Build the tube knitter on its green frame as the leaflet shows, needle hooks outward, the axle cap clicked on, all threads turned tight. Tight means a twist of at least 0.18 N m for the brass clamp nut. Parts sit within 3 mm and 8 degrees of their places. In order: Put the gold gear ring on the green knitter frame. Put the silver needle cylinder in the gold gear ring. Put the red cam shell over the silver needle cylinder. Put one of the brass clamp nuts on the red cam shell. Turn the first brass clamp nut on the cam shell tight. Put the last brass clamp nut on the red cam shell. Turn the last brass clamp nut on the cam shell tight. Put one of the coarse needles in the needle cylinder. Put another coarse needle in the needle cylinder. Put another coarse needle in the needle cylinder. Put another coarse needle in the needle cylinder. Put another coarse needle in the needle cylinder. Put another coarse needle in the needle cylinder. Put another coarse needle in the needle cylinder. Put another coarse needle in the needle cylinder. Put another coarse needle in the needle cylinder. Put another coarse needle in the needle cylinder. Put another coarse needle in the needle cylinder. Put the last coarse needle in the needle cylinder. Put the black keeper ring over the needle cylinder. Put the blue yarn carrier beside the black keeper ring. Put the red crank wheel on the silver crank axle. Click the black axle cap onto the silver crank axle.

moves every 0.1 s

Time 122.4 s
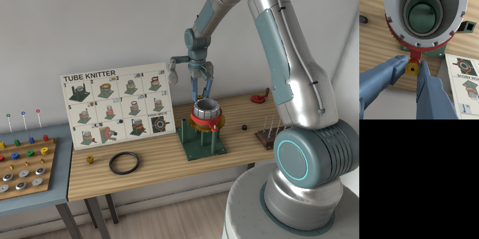C537 R514649478500600500400500490023e541523410

R498498499
hold
hold
hold
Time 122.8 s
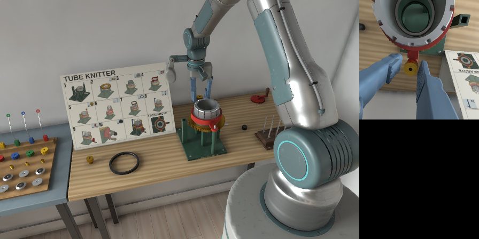C537 R513648478500600499400500497033e541523410

hold
R500498499
hold
hold
hold
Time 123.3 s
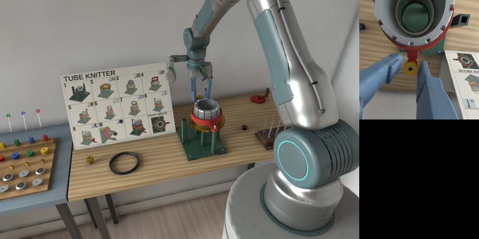C537 R513648478500600499400500496033e541523410

R501499497501487500500
R502499495501472501500
R503499493500457501500
R504499493500447500500
